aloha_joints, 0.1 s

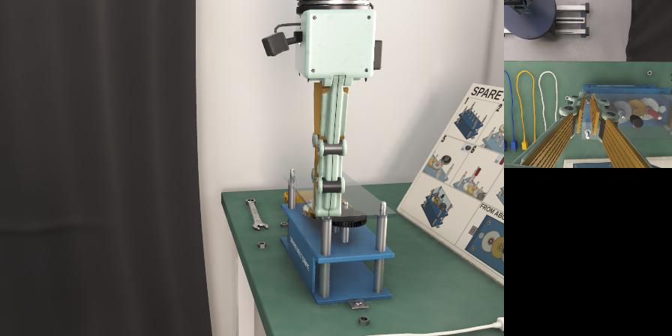R joints 50 39 107 0 34 -131, 508 -567 153, 0 0 -100, 99 -15 0, 12. Torso joints 202. Base. Camera -143 -348 370, 95 -17 -25, -18 -98 0
[0.870, 0.679, 1.874, -0.002, 0.587, -2.291, 0.07, 0.202, 0.000, 0.000, 0.000]

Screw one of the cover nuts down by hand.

[0.871, 0.679, 1.873, -0.002, 0.588, -2.061, 0.00, 0.202, 0.000, 0.000, 0.000]
